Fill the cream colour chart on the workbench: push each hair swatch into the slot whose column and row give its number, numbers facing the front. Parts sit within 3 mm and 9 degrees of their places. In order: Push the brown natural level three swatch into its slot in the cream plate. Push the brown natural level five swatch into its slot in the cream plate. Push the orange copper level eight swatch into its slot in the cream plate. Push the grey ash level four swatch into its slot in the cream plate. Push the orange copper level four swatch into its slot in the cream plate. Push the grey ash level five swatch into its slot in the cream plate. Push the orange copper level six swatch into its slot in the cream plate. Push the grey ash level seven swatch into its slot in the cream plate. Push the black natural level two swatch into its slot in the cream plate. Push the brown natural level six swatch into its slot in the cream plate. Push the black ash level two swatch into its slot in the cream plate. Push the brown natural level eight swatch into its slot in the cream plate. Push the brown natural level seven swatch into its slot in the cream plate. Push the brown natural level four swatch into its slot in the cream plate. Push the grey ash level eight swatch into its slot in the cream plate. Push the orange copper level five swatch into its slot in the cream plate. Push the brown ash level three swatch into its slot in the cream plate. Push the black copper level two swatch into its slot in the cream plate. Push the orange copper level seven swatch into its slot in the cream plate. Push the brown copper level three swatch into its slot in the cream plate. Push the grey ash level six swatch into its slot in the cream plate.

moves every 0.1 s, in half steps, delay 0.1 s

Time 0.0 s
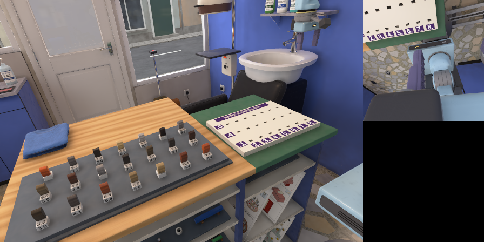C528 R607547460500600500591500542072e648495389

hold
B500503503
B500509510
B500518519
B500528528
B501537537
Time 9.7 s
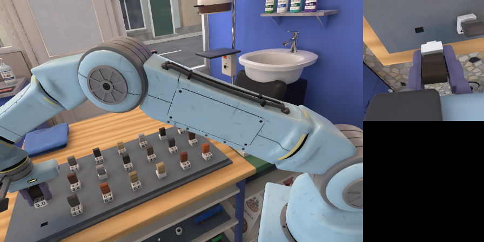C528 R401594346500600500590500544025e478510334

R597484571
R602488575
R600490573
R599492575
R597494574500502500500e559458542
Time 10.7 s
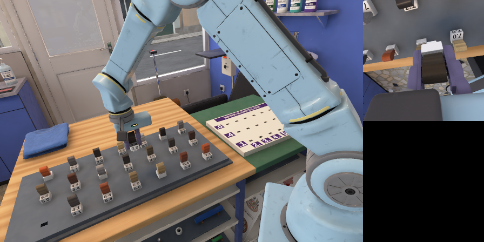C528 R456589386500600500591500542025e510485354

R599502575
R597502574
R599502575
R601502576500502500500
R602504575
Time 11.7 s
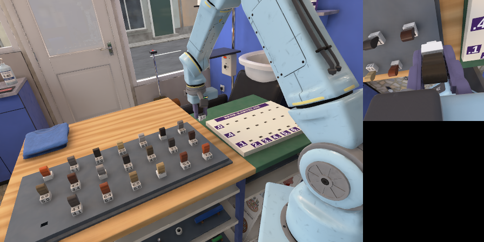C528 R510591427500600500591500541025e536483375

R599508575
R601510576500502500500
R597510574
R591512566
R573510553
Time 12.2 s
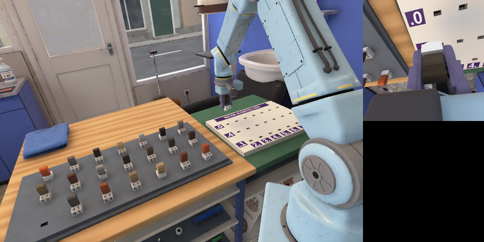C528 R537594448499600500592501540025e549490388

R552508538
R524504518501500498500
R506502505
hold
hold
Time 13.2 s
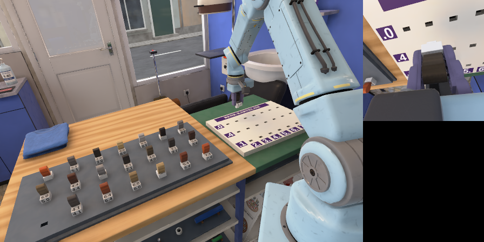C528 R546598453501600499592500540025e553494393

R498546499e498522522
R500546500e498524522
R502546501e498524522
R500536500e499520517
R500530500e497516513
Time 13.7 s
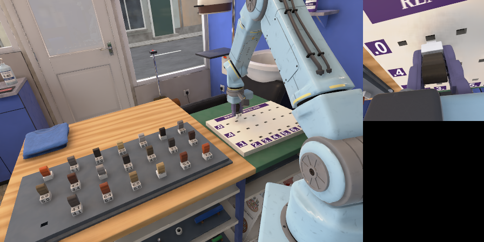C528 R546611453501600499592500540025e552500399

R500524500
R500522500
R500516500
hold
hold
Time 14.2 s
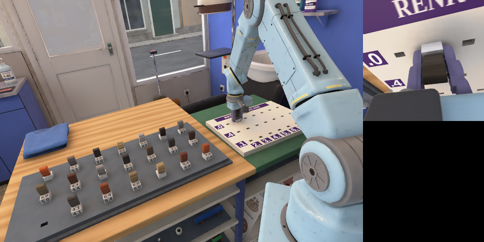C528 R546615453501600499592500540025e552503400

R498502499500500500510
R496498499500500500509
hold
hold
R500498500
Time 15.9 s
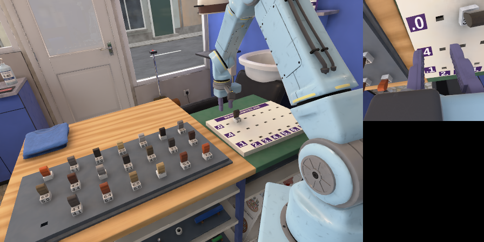C528 R525595441500600500591500541034e542488384

R389492436506500502500
R389494436506498502500
R386494433505498504500
R386498433505500504500
R388498435506500502500
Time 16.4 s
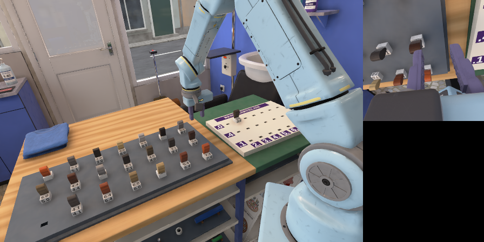C528 R494594423497600506591500541034e526485371

R388498438506500502500
R385500435505498504500
R388502435505498504500
R391502437507500504500
R388502435507500504500
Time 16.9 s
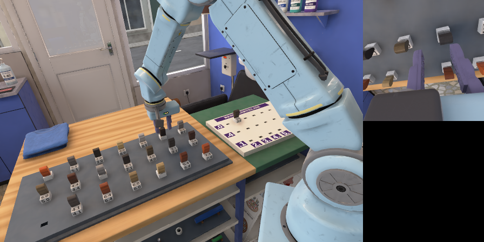C528 R463594405495599512591500542034e510487359

R388504435506498502500
R389504436506498502500
R388504435505500504500
R388506435505500504500
R389506436507498504500
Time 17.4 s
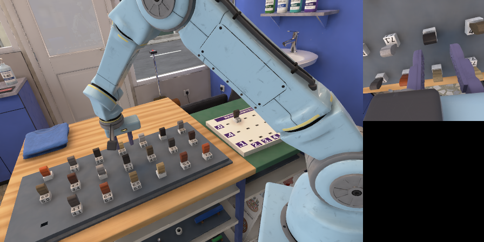C528 R432595387492598517591500542034e493495346

R388506435507498504500
R388508435505498504500
R389510436505500504500
R389510436505500504500
R398510438
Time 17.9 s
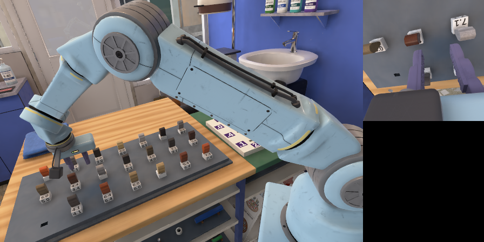C528 R402597369489597522590500543034e477512333

R407512446502500501500
R422510456
R440508466502498501500
R461504478
R484504492
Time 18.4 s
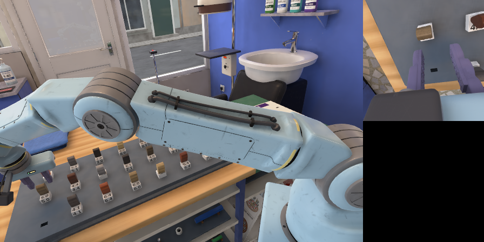C528 R383599358489597523590500544034e467533329

hold
hold
R499502502
R496524507
R493548512
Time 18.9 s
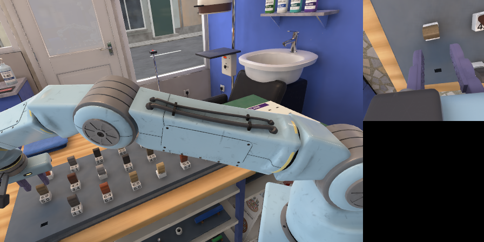C528 R382601359489597523590500544034e466535330

R491560514
R491556514
R497540510
R499526507500500500466
R502510504
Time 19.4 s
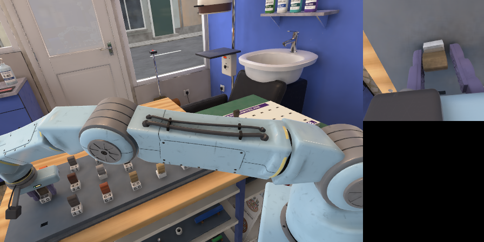C528 R380614361489597523590500544033e464545332

R503504503
hold
hold
hold
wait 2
R500484500
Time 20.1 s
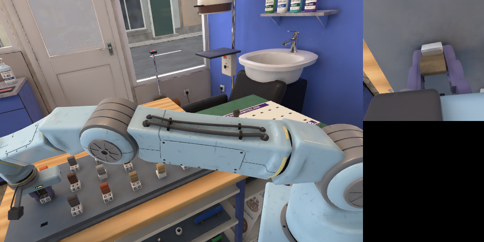C528 R381614362489597523590500544025e464544332

R500466500
R500440500
R505422504
R525432513
R549452525
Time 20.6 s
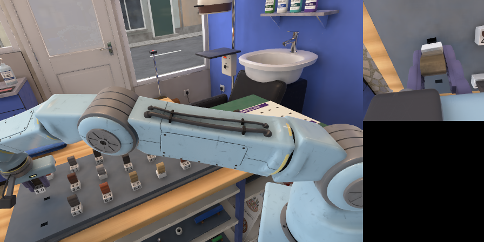C528 R382600362488597523590500544025e467534332

R562462531
R576472537
R586482543e551410520
R597486550e558414525
R606488554e560422524
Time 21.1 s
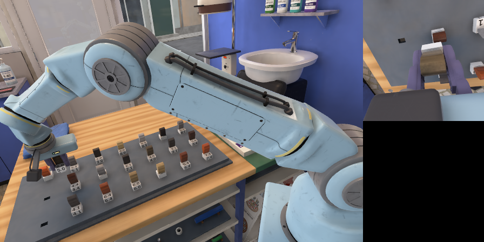C528 R402592373488597523590500544025e480508336

R611490554
R614492557501502498500
R613494558
R615496559
R613498558
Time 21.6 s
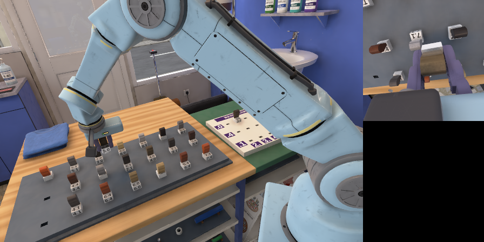C528 R433590389489596524590500543025e497491343

R612498557
R615498559500502500500
R615500559
R612500557
R613500558
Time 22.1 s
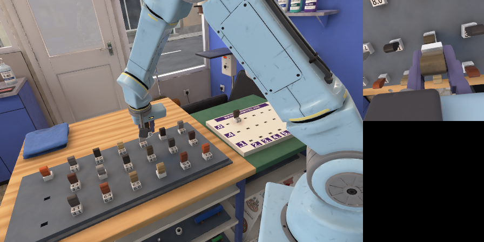C528 R464590404488597524591500542025e514482353

R613500558
R613504558500502497500
R613504558
R612504557
R615502559
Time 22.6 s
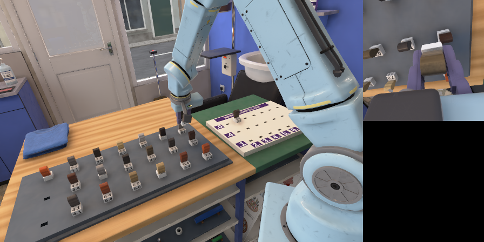C528 R495590420490597523591500542025e531479365

R613502558500502500500
R613504558
R613506558
R613506558
R613508558
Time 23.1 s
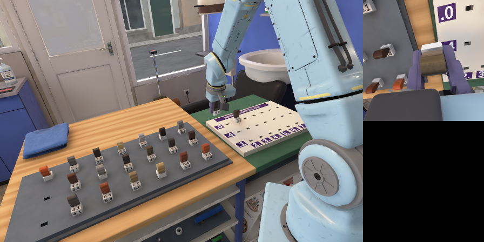C528 R526592436490597523591500541025e551480376

R613508558502502501500
R615508559
R612510557
R608512554
R592510546
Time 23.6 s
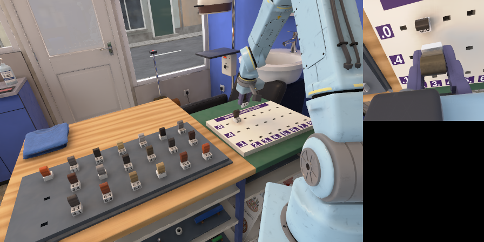C528 R556594452489597523591501540025e571486385

R570508535
R537506521
R515502507
hold
hold
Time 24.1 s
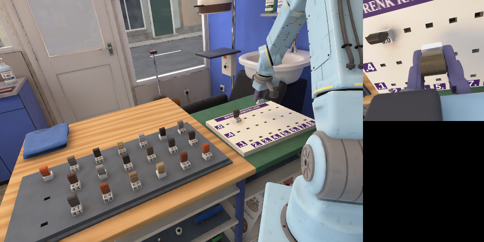C528 R569596459489597524591500540025e578490387

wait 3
R498502499
hold
hold
R499502502
R495518509
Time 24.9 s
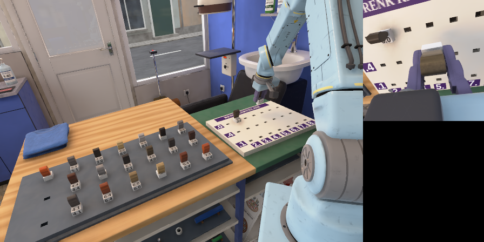C528 R569596458489597524592500540025e577490388

R493536518500500497500
R492544519
R493542515
R495542512
R497542510
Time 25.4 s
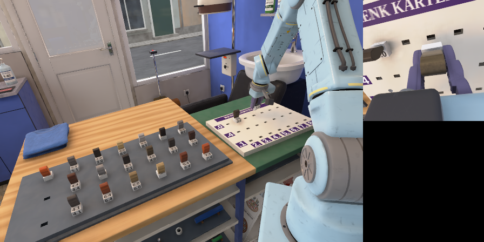C528 R567607462490597523591499540025e576497395

R499536504
R500526500
R500524500
R500522500
R500514500
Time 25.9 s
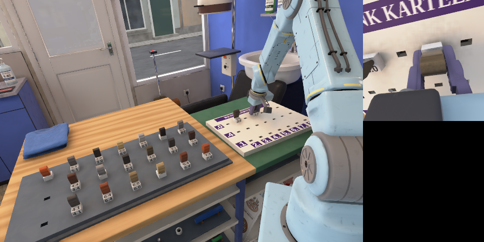C528 R567615463490597524591499540025e576502400

hold
R500506500
hold
R500504500500500500510
R498502499500500500509
R496498499
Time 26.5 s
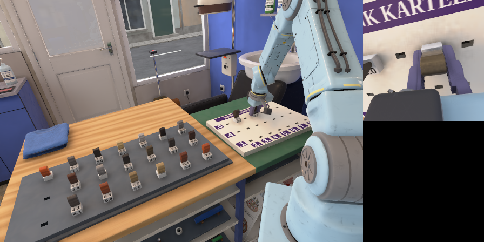C528 R567615463490597524591499540030e576502400

hold
hold
hold
hold
hold
R498478499
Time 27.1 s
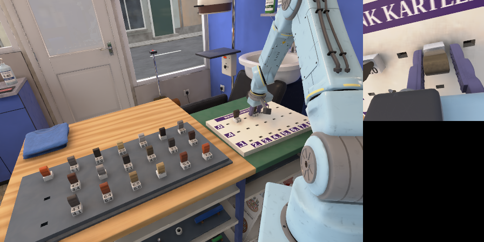C528 R566615463490597524591499540034e575502400

R498454499
R498438499e507466470
R493434496e503464466
R461442481500498500500e474460465
R419456463497494500500
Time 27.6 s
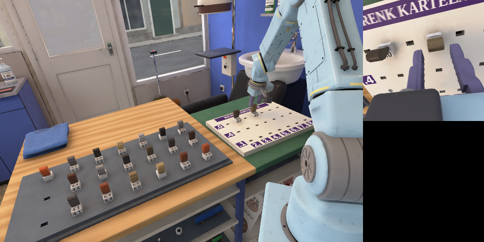C528 R563600461490597524591499541034e574493391

R394470453496484499500
R386482446493470496500
R381490442488454493500
R380492441486440488500
R383494441487432487500
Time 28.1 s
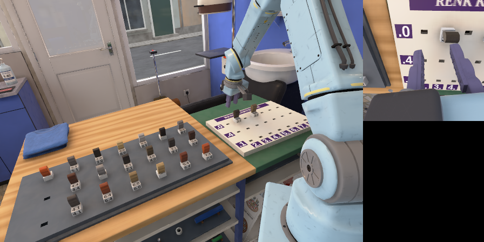C528 R532595446490599512572499569034e558487386

R384496442489428485500
R383498444489428483500
R386498446491430482500
R384498445495428481500
R384500445498428480500
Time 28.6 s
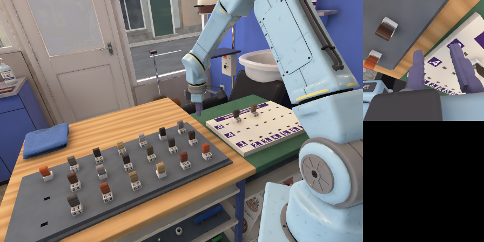C528 R500594431503600500512499599034e540489385

R384500445501428480500
R386502449504428480500
R386502449507430482500
R382502448508428484500
R383502449511428483500
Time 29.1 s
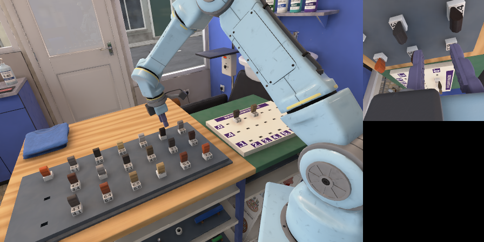C528 R468594416517598512446499584034e517495379

R382502451513428485500
R381504452516428487500
R379504451517428489500e430534462
R379504451519430493500
R378504453519428495500
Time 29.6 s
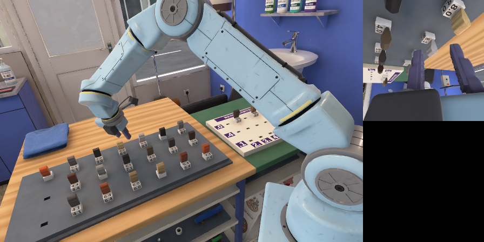C528 R436595403512592537405500531034e497504368

R376506449520426498500
R376506451520430501500
R375506450519434503500
R376508449515444504500
R379510448512458505500
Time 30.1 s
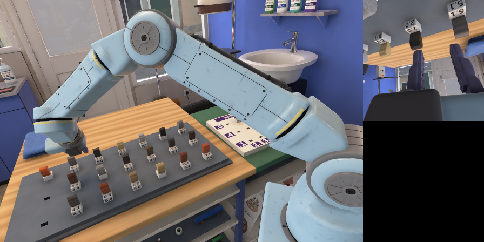C528 R401596389483584552405501468034e482515357

R386512452507474504500
R411512462503488503500
R441510477
R471504491
hold
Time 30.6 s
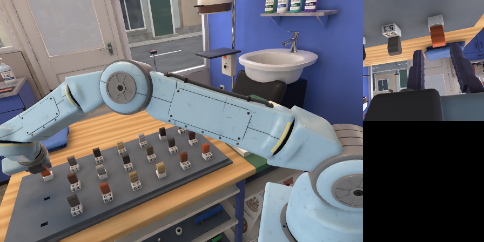C528 R381599379476582552410501457034e471532348

R500500500499500502500
hold
R497504503
R492526516
R483550530500498500500
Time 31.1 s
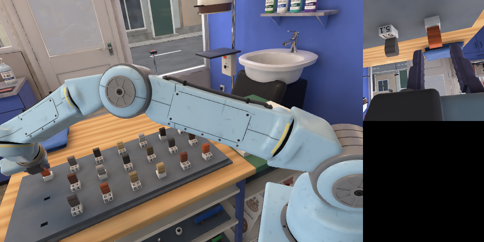C528 R380601381475582552410500457034e470534349

R479562537
R482558534
R487540525
R491522514500500500466
R495508503
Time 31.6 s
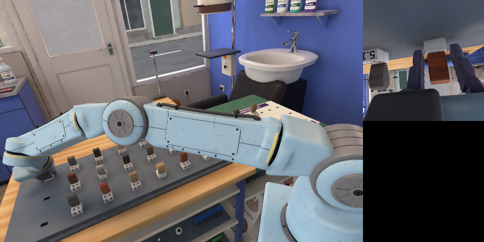C528 R376614388475582551410500456032e466550350

hold
R500500500
hold
hold
R499486502
R500466500
